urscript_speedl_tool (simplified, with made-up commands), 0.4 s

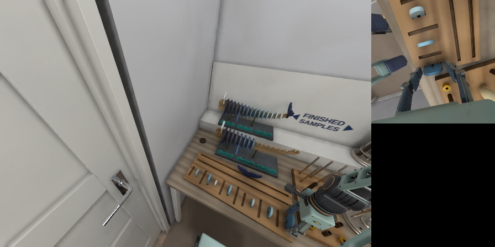R 435 651 149, 0 100 -1, 52 1 86, 72. Base. Camera 699, 0 64 76, 100 0 0

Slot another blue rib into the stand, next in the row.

speedl(in_tool([0.000, 0.001, 0.007, 0.00, 0.00, 0.00]), a=5)
rq_move(164)
set_base([0.000, 0.000, 0.000])
